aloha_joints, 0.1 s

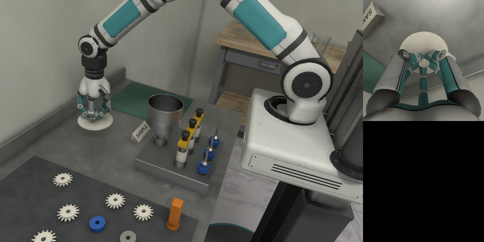R joints 1 50 85 0 45 1, 672 -7 89, 0 0 -100, 100 -3 0, 19, tips 0 -16 146, 16 -5 146, 11 15 146, -11 14 146, -15 -5 145. Torso joints 734. Base. Camera 228 718 638, 15 -83 -54, -95 -27 15
[0.012, 0.868, 1.487, 0.000, 0.781, 0.023, 0.12, 0.000, -0.016, 0.146, 0.016, -0.005, 0.146, 0.011, 0.015, 0.146, -0.011, 0.014, 0.146, -0.015, -0.005, 0.145, 0.734, 0.000, 0.000, 0.000]

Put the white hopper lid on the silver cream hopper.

[0.012, 0.765, 1.521, 0.000, 0.853, 0.023, 0.14, 0.000, 0.013, 0.124, -0.022, 0.007, 0.112, -0.013, -0.018, 0.112, 0.013, -0.018, 0.112, 0.021, 0.007, 0.113, 0.734, 0.000, 0.000, 0.000]
